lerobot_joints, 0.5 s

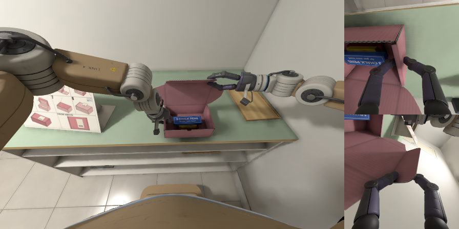R joints 95 62 -111 100 6 31 56, 488 -173 247, 34 93 -17, -34 29 89, 19, tips 0 -15 145, 0 21 147. L joints 102 2 -111 95 -60 -10 91, 430 23 56, 31 -17 -94, 5 98 -17, 4, tips 0 10 145, 0 -10 146. Torso joints 457. Base. Head -2 51. Camera 100 -4 521, 63 -2 -78, -3 -100 0
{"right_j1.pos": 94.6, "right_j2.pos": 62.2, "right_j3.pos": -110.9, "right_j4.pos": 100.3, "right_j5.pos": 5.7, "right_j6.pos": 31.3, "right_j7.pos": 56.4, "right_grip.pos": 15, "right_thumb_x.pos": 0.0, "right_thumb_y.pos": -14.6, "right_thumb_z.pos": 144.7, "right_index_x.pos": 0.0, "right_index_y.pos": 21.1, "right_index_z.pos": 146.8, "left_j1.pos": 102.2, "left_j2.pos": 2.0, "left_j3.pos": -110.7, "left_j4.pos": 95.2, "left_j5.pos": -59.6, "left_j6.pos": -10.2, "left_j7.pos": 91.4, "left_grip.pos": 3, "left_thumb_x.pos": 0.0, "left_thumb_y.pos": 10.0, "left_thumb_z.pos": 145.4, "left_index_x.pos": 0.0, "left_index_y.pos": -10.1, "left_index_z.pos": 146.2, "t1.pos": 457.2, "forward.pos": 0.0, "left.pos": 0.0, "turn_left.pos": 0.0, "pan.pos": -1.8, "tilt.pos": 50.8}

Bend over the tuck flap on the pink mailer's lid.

{"right_j1.pos": 92.1, "right_j2.pos": 63.3, "right_j3.pos": -115.2, "right_j4.pos": 104.8, "right_j5.pos": 10.9, "right_j6.pos": 22.9, "right_j7.pos": 18.6, "right_grip.pos": 0, "right_thumb_x.pos": 0.0, "right_thumb_y.pos": -8.0, "right_thumb_z.pos": 142.4, "right_index_x.pos": 0.0, "right_index_y.pos": 4.1, "right_index_z.pos": 141.3, "left_j1.pos": 101.9, "left_j2.pos": 1.8, "left_j3.pos": -111.0, "left_j4.pos": 94.8, "left_j5.pos": -59.4, "left_j6.pos": -10.2, "left_j7.pos": 91.2, "left_grip.pos": 0, "left_thumb_x.pos": 0.0, "left_thumb_y.pos": -6.0, "left_thumb_z.pos": 137.9, "left_index_x.pos": 0.0, "left_index_y.pos": 13.0, "left_index_z.pos": 134.3, "t1.pos": 457.1, "forward.pos": 0.0, "left.pos": -0.1, "turn_left.pos": 0.0, "pan.pos": -1.8, "tilt.pos": 50.8}
